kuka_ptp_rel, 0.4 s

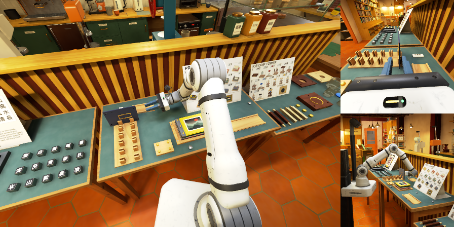R joints -18 51 95 78 85 31, 510 378 104, -43 88 -19, 90 44 5, 26. Torso joints 466. Base. Head 9 49. Camera 1 162 667, 65 10 -75, 16 -99 0

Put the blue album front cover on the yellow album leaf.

PTP_REL {A1 -2.68, A2 3.21, A3 -1.53, A4 3.79, A5 -0.31, A6 0.47}
